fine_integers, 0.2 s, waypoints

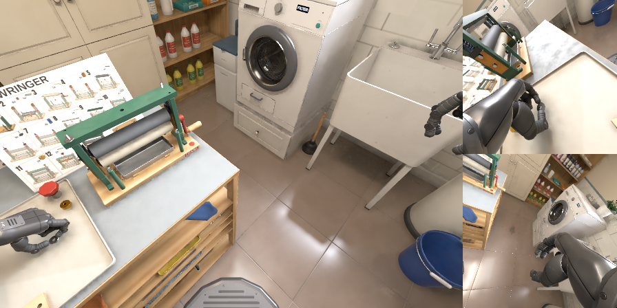R 334 -397 1162, 0 0 -100, 94 34 0, 33, tips 15 23 125, 24 70 126, 6 71 126, -10 40 66, -21 39 60. L 248 472 862, 0 0 -100, -76 65 0, 7, tips 18 -31 107, 18 -62 108, 6 -45 65, -10 -42 58, -22 -42 52. Base. Head 0 50. Camera 69 0 1438, 64 0 -77, 0 -100 0
33422,-39709,116223,-17998,-25738,-8,3274,1512,2285,12470,2407,7038,12559,626,7080,12575,-1011,4026,6624,-2122,3897,5956,24807,47215,86237,-13076,28550,-51,736,1769,-3075,10676,1830,-6159,10820,645,-4463,6480,-1040,-4153,5768,-2193,-4169,5225,0,0,0,-6,8733

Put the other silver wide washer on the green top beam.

33434,-39709,116234,-17998,-25745,-7,3313,1517,2292,12471,2405,7041,12557,623,7084,12572,-1015,4032,6595,-2137,3941,5915,25176,46959,90136,-13146,28555,-14,0,1728,-3364,10477,1905,-5658,10595,647,-4472,6481,-1057,-4170,5759,-2160,-4169,5209,10,-26,-1,-3,8727
